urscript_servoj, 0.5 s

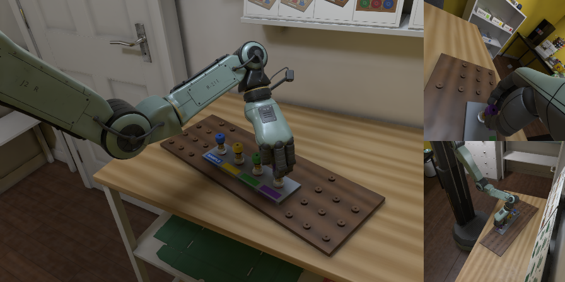R joints -1 31 70 -37 -113 103, 635 -107 890, 0 0 -100, -39 -92 0, 19, tips 19 37 149, 31 75 150, 8 75 150, -14 51 67. Torso joints 706. Base. Camera 142 -632 1473, 43 70 -57, 80 -58 -12
servoj([-0.0235, 0.5445, 1.2154, -0.6425, -1.9750, 1.7959])
rq_move(212)
set_thumb([0.019, 0.037, 0.149])
set_index([0.031, 0.075, 0.150])
set_middle([0.008, 0.075, 0.150])
set_ring([-0.014, 0.051, 0.067])
set_torso([0.706])
set_base([0.000, 0.000, 0.0000])

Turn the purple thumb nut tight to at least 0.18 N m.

servoj([-0.0251, 0.5020, 1.2908, -0.6557, -1.9336, 1.6814])
rq_move(201)
set_thumb([0.020, 0.033, 0.148])
set_index([0.031, 0.078, 0.150])
set_middle([0.008, 0.078, 0.149])
